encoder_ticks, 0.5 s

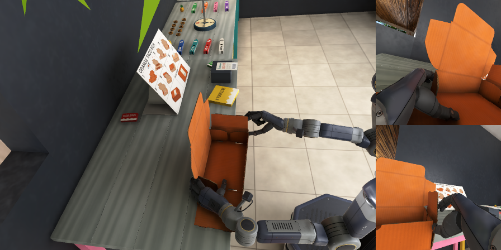R joints 36 -6 -61 110 -51 -23 75, 521 -30 79, 76 42 -50, 64 -35 68, 39, tips 11 28 125, 22 82 127, 6 82 125, -10 40 60, -21 40 54. L joints 31 19 -7 78 81 -55 -23, 601 231 21, 42 -80 -42, -88 -26 -39, 96, tips 33 9 123, 21 -105 124, 4 -107 125, -13 -107 122, -28 -105 102. Torso joints 446. Base. Camera 354 710 874, 37 -60 -70, -90 -42 -12
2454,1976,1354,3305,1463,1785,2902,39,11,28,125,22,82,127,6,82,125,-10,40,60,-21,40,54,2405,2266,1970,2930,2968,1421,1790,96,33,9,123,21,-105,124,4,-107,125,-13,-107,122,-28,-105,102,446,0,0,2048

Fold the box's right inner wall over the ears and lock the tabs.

2439,2026,1351,3273,1483,1846,2787,61,17,4,124,25,86,125,6,87,125,-10,41,65,-21,40,58,2399,2265,1971,2914,2981,1430,1752,81,5,6,123,22,-94,128,4,-106,125,-13,-107,122,-28,-104,102,446,0,0,2048
